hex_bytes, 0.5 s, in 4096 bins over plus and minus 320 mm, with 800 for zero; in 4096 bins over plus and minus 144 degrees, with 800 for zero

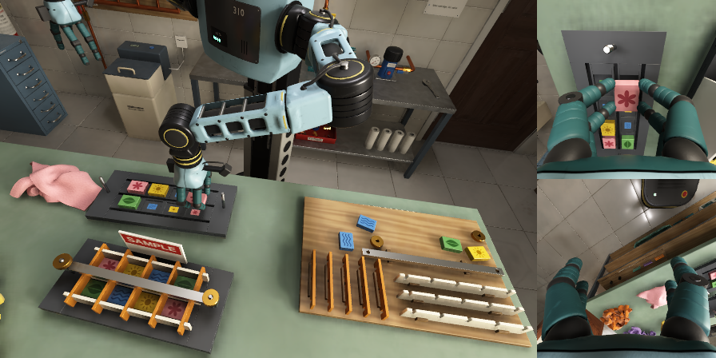R -526 404 820, 0 100 0, 79 0 -61, 112, tips 19 -66 131, 19 66 131, -19 66 131, -19 -66 131. L -137 563 424, 2 100 1, -11 1 -99, 29, tips 18 23 130, 19 -22 131, -19 -22 131, -19 23 131. Base. Camera 1500, 6 75 66, 100 -7 0

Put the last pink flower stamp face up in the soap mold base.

8028017FF8008008000008008008008008008008008008008008008007F57FE84D8027FF805DFC800800800800800800800800800800800800800800800
